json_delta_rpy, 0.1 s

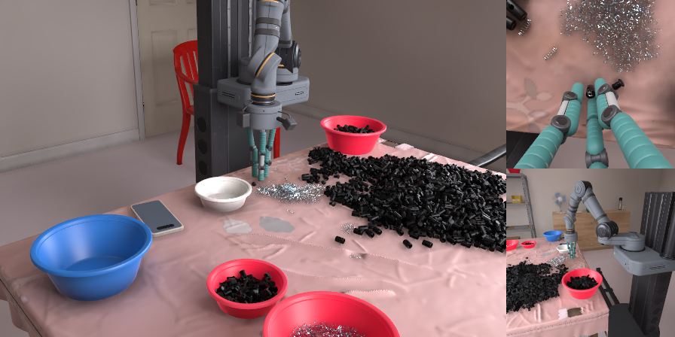R 402 -300 741, 0 -1 -100, 79 -61 1, 19. Base. Camera 1308 -1152 1259, -69 62 -38, 67 74 2

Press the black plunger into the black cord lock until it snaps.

{"arm": {"grip": 0.21}}
